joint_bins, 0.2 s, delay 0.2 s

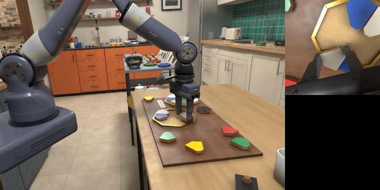R joints 59 53 72 0 55 154, 338 -455 48, 0 0 -100, 55 84 0, 48. Torso joints 492. Base. Camera -330 -664 348, 83 47 -30, 48 -88 -5

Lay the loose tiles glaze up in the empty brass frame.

128 130 127 128 127 128 88 128 128 128 128
